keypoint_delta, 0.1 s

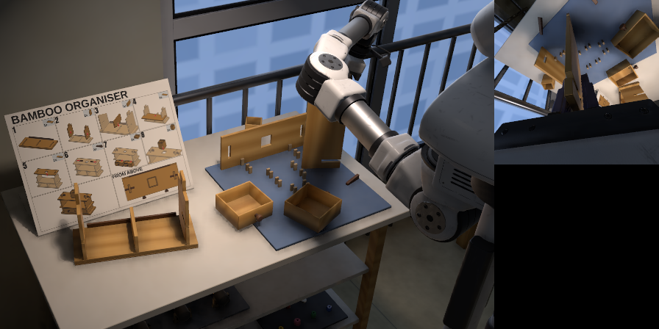R 255 830 1512, -32 95 -2, 9 1 -100, 17. Base. Camera 1081, 2 58 82, 100 -3 0

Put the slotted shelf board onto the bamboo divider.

R474493498539509503539509503 B500500500
